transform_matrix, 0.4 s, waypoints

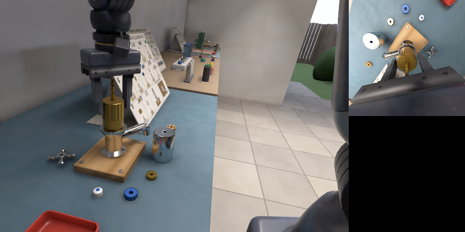R 444 -271 1006, -1 0 -100, 77 64 -1, 56. Camera 353 172 1194, -10 -90 -42, -99 6 11
matrix: -0.638 0.770 -0.008 0.444 0.770 0.638 -0.001 -0.271 0.004 -0.007 -1.000 1.006; gripper: 0.056

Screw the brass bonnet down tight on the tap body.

matrix: -0.673 0.739 -0.008 0.444 0.739 0.673 -0.002 -0.271 0.004 -0.007 -1.000 1.005; gripper: 0.016
